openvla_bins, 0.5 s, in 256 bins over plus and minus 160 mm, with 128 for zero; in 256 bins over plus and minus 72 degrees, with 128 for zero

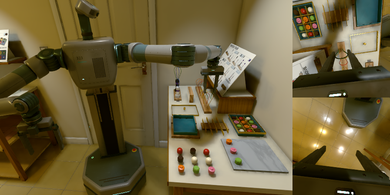R -484 252 801, 6 89 45, 98 -14 14, 128. L 419 -41 1088, 7 89 45, -99 0 14, 52. Base. Camera 635, -6 -89 -45

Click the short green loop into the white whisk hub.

128 128 128 128 128 128 255 83 67 163 130 146 137 82 128 128 128
